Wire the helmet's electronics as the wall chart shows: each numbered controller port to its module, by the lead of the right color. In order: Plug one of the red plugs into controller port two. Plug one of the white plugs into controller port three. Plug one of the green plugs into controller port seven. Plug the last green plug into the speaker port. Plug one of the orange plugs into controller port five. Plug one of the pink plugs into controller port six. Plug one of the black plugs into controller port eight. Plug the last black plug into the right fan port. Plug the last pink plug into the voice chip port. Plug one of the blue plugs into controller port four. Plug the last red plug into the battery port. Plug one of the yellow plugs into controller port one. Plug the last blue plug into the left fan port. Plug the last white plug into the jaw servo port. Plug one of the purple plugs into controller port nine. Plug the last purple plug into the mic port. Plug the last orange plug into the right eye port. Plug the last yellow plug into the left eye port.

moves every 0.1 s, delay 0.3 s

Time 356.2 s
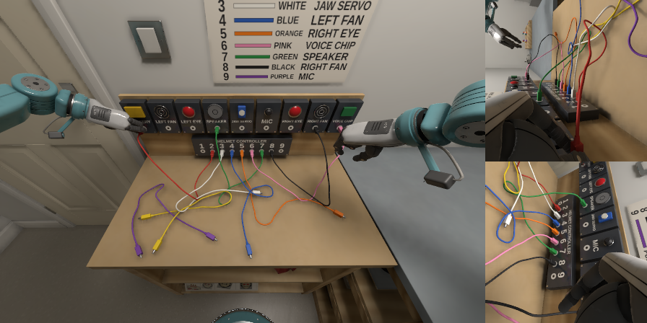C546 R568570326524591535418500557011t516528624i515566625m506543574e632535252 L415578363516575564403500524000t522460623i516440626m505464572e381535271 E500546

L496501508501501500500
Le504505505
hold
L498502505
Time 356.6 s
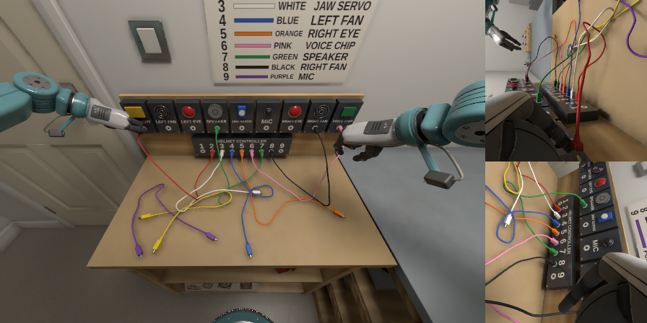C546 R568570326524591535418500557011t516528624i515566625m506543574e632535252 L414578364518575563404500527000t522459623i516440626m505464572e383535274 E500546

hold
hold
hold
L499500500500501500500
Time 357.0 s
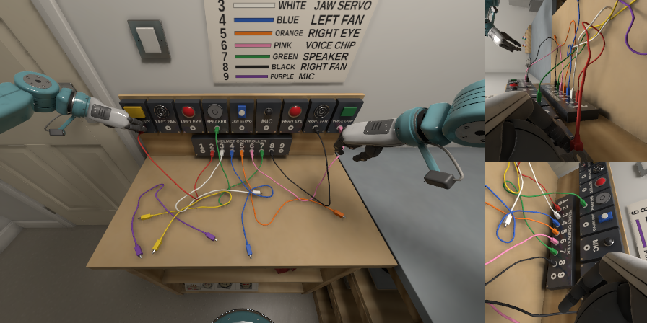C546 R568570326524591535418500557011t516528624i515566625m506543574e632535252 L414578365518575564404500527000t522459623i516440626m505464572e384536274 E500546

L500500498500503500500
L501500498500503500500
hold
hold
Lt498488495i502516494
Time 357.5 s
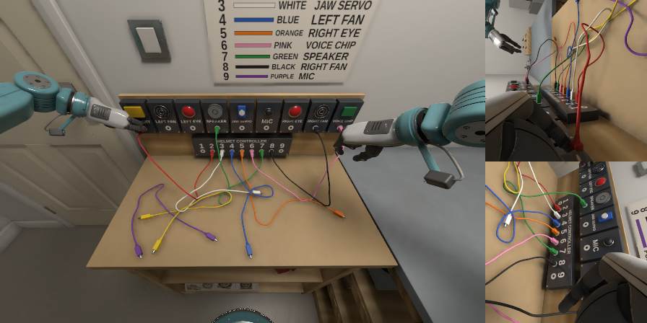C546 R568570326524591535418500557011t516528624i515566625m506543574e632535252 L415578364520575563405500530000t522459623i516440626m505464572e384536274 E500546

Lt500499500i500499500
Lt500501500
L500500499t500501500i500498500
Lt500501500i500498500
Lt500501500i500498500
Lt497508500i499495499m500498500
Lt495510500i500497499m501498500
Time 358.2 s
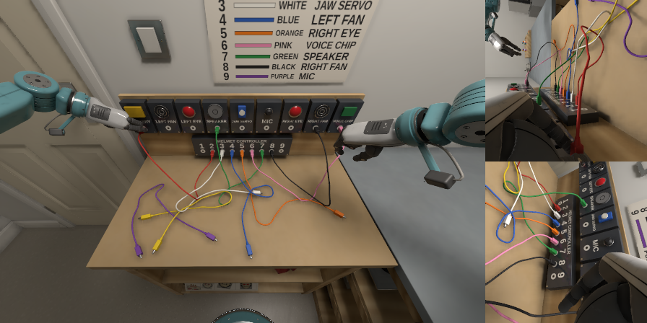C546 R568570326524591535418500557011t516528624i515566625m506543574e632535252 L415578364520575563405500530000t522463624i516438626m505464572e384536274 E500546

Lt495507500m501496503
Lt496503501m500496502
Lt496503501m500497500
L500500500t495503501i499501500m500498500
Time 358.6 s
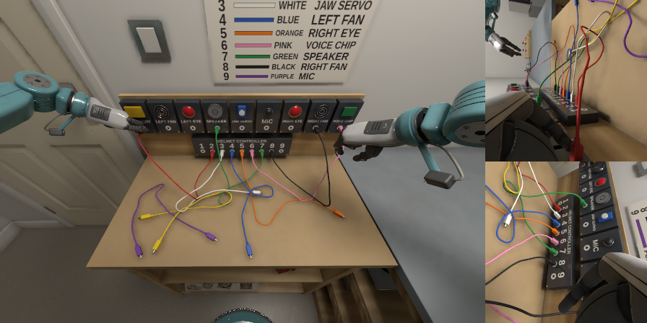C546 R568570326524591535418500557011t516528624i515566625m506543574e632535252 L415578364520575563405500530007t519470623i516434626m506462572e384536274 E500546

L500496496t495504501m500498500
L500488490t495504501
L502486482500494501500t496503501m500499501
L506492474500484501500t501500500m500499501
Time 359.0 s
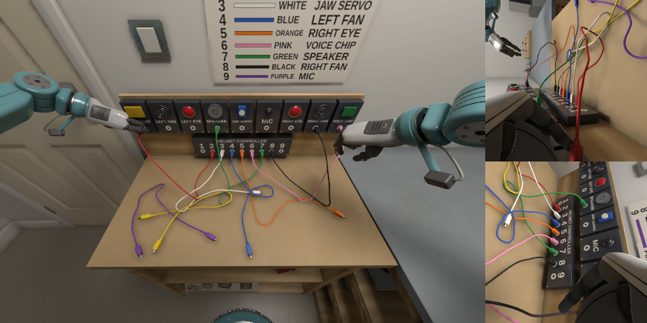C546 R568570326524591535418500557011t516528624i515566625m506543574e632535252 L415577362520575563405500530011t515472624i515434626m506458573e383536273 E500546

L509497470499478500500m500499501
L511501471499476499500
L511505477499477499500t501499500e486493469
L511508481499478499500
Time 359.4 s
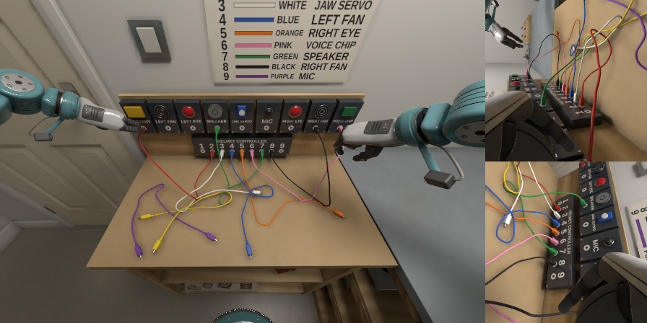C546 R568570326524591535418500557011t516528624i515566625m506543574e632535252 L417574352503576565400499506012t514473625i515434626m506457574e373533259 E500546

L511508482499478499500
L511509482499478499500
L510509483499477500500
L510508484499477500500e501497503
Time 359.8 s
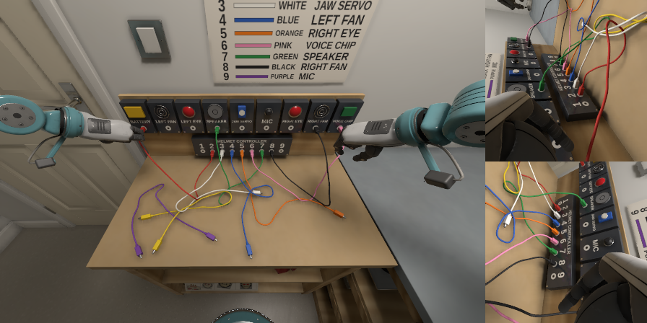C546 R568570326524591535418500557011t516528624i515566625m506543574e632535252 L420577344484576563403499477011t515472625i515434626m506457574e369531248 E500546

L510508484499476499500e502499506
L511510480499470499500e507500518
L513514476499463499500
L515514474500459499500
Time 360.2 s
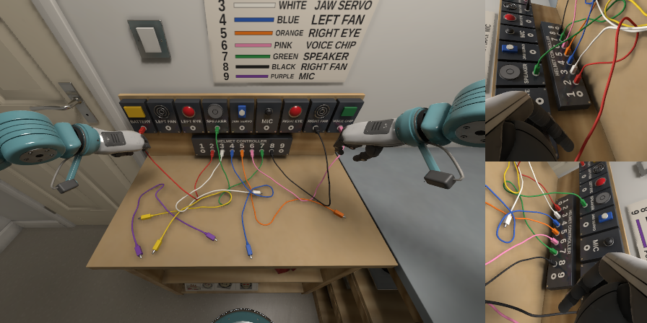C546 R568570326524591535418500557011t516528624i515566625m506543574e632535252 L424580337465577553416499446011t515472625i515434626m506457574e369531249 E500546

L515514473500458499500
L514515472500457500500
L514516471499456500500e549507556
L514516471499456499500e554499549
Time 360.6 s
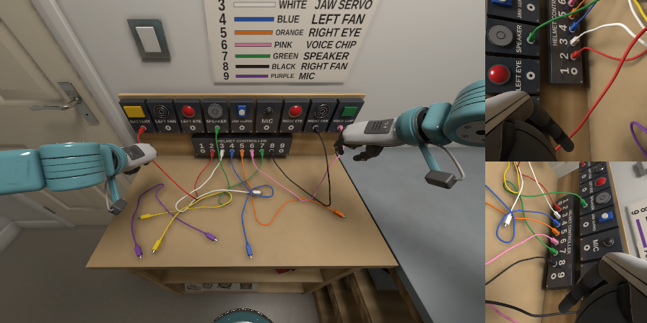C546 R568570326524591535418500557011t516528624i515566625m506543574e632535252 L429586324444578526458500409011t515472625i515434626m506457574e378531266 E500546

L513516472499456499500e553486540
L511516472500456500500e552480532
L510515471500456500500e546483523
L510515470499456500500e537487516
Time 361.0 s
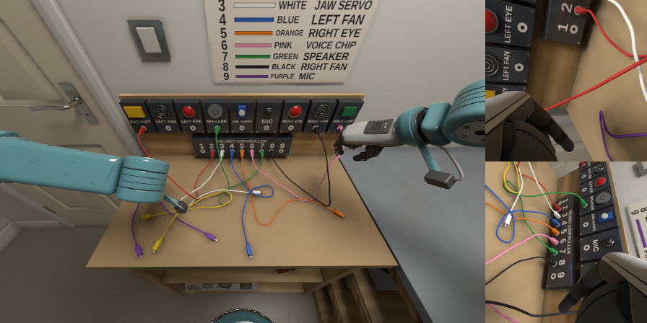C546 R568570326524591535418500557011t516528624i515566625m506543574e632535252 L434593311441580488520500402011t515472625i515434626m506457574e398531287 E500546

L510515470499456499500e529487510
L509515471500458499500e522486506
L509513473501461499500e514490503
L507510479500470499500e504498501
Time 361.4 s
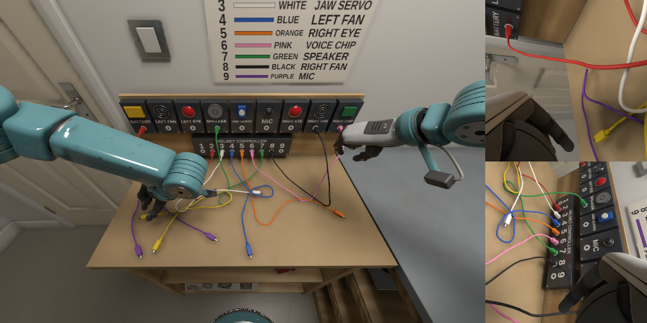C546 R568570326524591535418500557011t516528624i515566625m506543574e632535252 L439600297460580456574500433011t515472625i515434626m506457574e414525294 E500546

L504507487500480499500
L502504493500490499500
hold
L501500500499499500500
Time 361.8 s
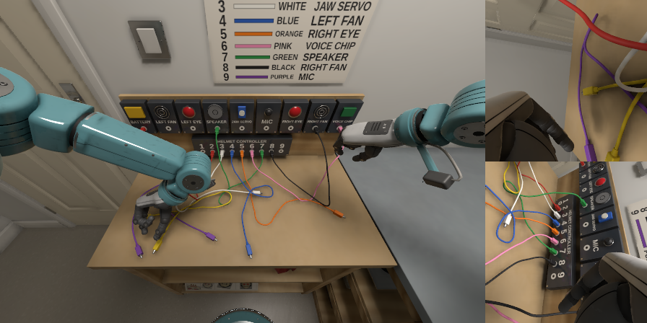C546 R568571326524591535418500557011t516528624i515566625m506543574e632535252 L443605288483581444596500471011t515472625i515434626m506457574e418524295 E500546

hold
hold
L500512499499499500500
L500523498497497501500
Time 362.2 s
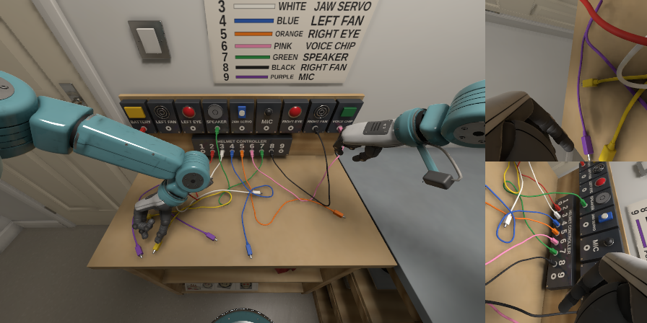C546 R568570326524591535418500557011t516528624i515566625m506543574e632535252 L443605287485581443597500474011t515472625i515434626m506457574e417524295 E500546

L500523499
L499517500
L499512499
L500509499
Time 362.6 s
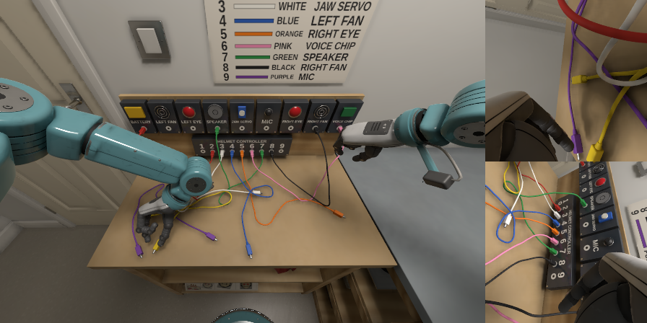C546 R568571326524591535418500557011t516528624i515566625m506543574e632535252 L443612287486579440597500477011t515472625i515434626m506457574e419530296 E500546

L501505501
R500500500
L500500500
hold
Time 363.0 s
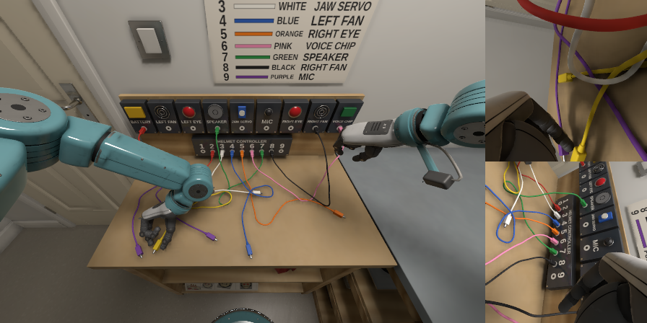C546 R568570326524591535418500557011t516528624i515566625m506543574e632535252 L443616287486579441597500477011t515472625i515434626m506457574e420533297 E500546

Lt500496500i500504500
Lt501494500i501506500
Lt500494500i501506500
Lt500494500i501506500
Lt500494500i501506500
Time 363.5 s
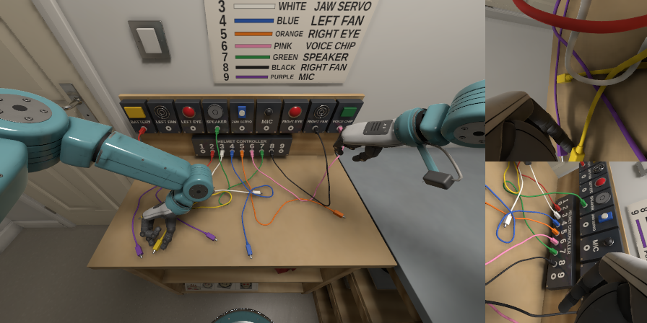C546 R568570326524591535418500557011t516528624i515566625m506543574e632535252 L443616287486579441597500477005t515468625i515439626m506457574e420533297 E500546

Lt500498499i500504499
Lt501489496i502512496m500500499
Lt503479492i504521491m500500497
Lt502482493i503517493
